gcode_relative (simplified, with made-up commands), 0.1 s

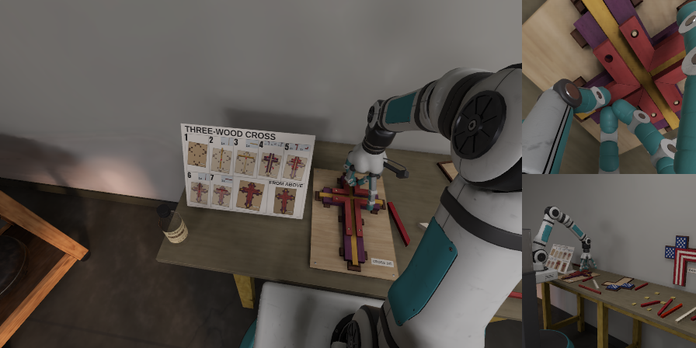R 518 -27 63, -3 -1 -100, 0 100 -1, 6, tips 0 -11 145, 90 -29 145, 6 9 145, -6 9 145, -89 -29 145. Base. Camera 15 198 705, 60 9 -80, 15 -99 0

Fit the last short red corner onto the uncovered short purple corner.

G91 G1 X0.2 Y-0.8 Z-2.0 A0.5 B-0.4 C0.1 S0.0
